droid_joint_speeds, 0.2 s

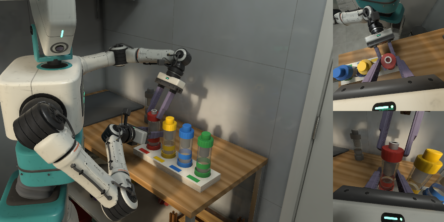R joints 36 4 -82 108 -21 -62 -120, 425 209 946, 73 61 -31, 64 -77 0, 50. L joints 94 42 -87 80 -58 108 -109, 419 204 1034, -47 -23 -85, -44 90 1, 56. Torso joints 384. Camera 187 -981 1547, 21 90 -38, 98 -22 4

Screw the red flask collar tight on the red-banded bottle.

[-0.01, 0.00, -0.01, -0.02, -0.02, 0.02, 0.01, 0.70, 0.12, -0.14, -0.22, -0.11, 0.02, 0.05, -0.37, 0.66, 0.009]
